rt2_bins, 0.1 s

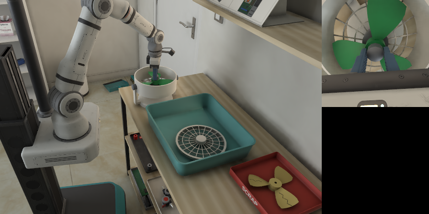R 475 303 160, 1 0 -100, -23 -97 0, 33. Base. Camera 293 -967 866, 14 80 -58, 99 -16 2

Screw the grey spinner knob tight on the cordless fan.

0 128 128 128 128 128 103 251 128 128 128
